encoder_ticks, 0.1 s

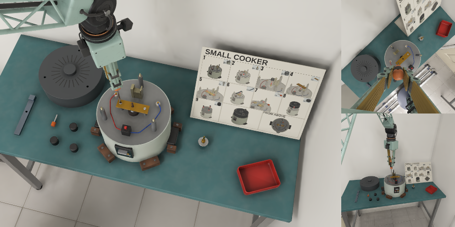R joints 28 31 96 0 51 23, 725 -370 1118, 2 -2 -100, -78 -63 -1, 32. Torso joints 146. Base. Camera 168 -679 2141, 43 10 -90, 24 -97 0
2365,2405,3139,2045,2631,2314,32,146,0,0,2048

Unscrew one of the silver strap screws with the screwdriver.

2367,2407,3138,2047,2633,2080,0,146,0,0,2048
